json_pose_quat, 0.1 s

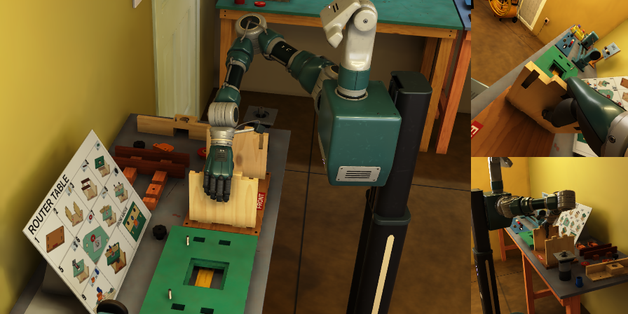R 354 -35 119, 1 3 -100, 6 100 3, 13, tips 15 33 124, 21 61 125, 4 60 124, -12 58 121, -27 59 109. Base. Camera 388 1389 1172, -4 -84 -55, -100 2 3
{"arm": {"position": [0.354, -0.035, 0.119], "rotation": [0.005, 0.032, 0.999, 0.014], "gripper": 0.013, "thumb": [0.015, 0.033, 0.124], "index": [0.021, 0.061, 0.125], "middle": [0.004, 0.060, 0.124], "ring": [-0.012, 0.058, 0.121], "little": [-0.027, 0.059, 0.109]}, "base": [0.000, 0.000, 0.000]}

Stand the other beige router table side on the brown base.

{"arm": {"position": [0.353, -0.037, 0.104], "rotation": [0.000, 0.033, 0.999, 0.012], "gripper": 0.000, "thumb": [0.018, 0.056, 0.115], "index": [0.020, 0.050, 0.121], "middle": [0.004, 0.056, 0.123], "ring": [-0.012, 0.056, 0.121]}}
